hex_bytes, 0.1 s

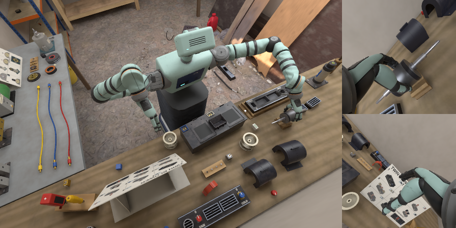R -123 620 372, 0 100 0, 45 0 -89, 81, tips 13 -10 103, 18 89 104, 3 90 105. L 613 898 534, -1 100 0, -36 0 93, 55, tips 14 -6 105, 17 -74 105, 3 -74 105. Base. Camera 992, -7 84 54, 100 8 0

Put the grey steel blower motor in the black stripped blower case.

7FA80380580080080000080080080080080080080080080080080080080080080080D800800800800800800800800800800800800
